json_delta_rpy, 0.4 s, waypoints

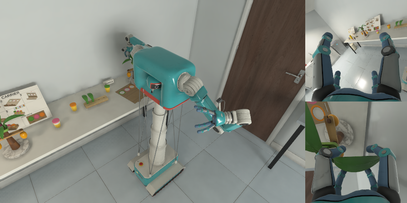R -233 -764 265, -4 -10 -99, -70 -70 10, 66, tips 0 -40 123, 39 0 123, 0 39 123, -40 0 123. L 188 468 522, 72 -69 -13, -66 -73 21, 126, tips 0 73 123, 73 0 123, 0 -73 123, -73 0 123. Base. Camera 786 813 1163, -50 -58 -64, -77 64 2

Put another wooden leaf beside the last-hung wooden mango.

{"right": {"position": {"x": 1.2, "y": 0.2, "z": 28.0}, "rotation": {"roll": 0.0, "pitch": 0.0, "yaw": 0.2}, "thumb": {"thumb_x": 0.0, "thumb_y": -0.1, "thumb_z": 0.0}, "index": {"index_x": 0.7, "index_y": 0.0, "index_z": -0.2}, "middle": {"middle_x": 0.0, "middle_y": 0.5, "middle_z": -0.3}, "ring": {"ring_x": -0.1, "ring_y": 0.0, "ring_z": -0.1}}, "left": {"position": {"x": 0.0, "y": 0.1, "z": 0.0}}, "base": {"forward": -0.1, "left": 0.0, "turn_left": 0.0}}
